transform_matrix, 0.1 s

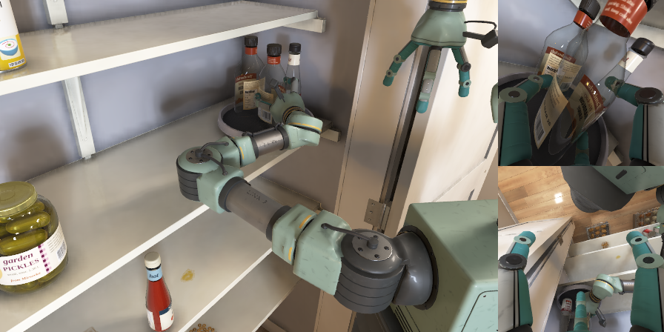R 312 32 262, 0 0 -100, 0 100 0, 142, tips 0 -82 147, 71 41 147, -71 41 147. L 684 247 118, 100 10 0, 5 -49 87, 81, tips 0 49 147, 47 -27 147, -38 -18 146. Camera -354 451 509, 85 -10 -51, -11 -99 2
right matrix: -1.000 0.000 -0.002 0.312 0.000 1.000 -0.002 0.032 0.002 -0.002 -1.000 0.262; gripper: 0.142; thumb: 0.000 -0.082 0.147; index: 0.071 0.041 0.147; middle: -0.071 0.041 0.147
left matrix: -0.088 0.045 0.995 0.684 0.865 -0.492 0.099 0.247 0.494 0.870 0.004 0.118; gripper: 0.081; thumb: 0.000 0.049 0.147; index: 0.047 -0.027 0.147; middle: -0.038 -0.018 0.146

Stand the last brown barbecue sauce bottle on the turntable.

right matrix: -1.000 0.000 -0.001 0.312 0.000 1.000 -0.001 0.032 0.001 -0.001 -1.000 0.262
left matrix: -0.088 0.046 0.995 0.684 0.865 -0.492 0.099 0.246 0.494 0.869 0.004 0.111; gripper: 0.066; thumb: 0.000 0.047 0.146; index: 0.033 -0.019 0.146; middle: -0.029 -0.017 0.144
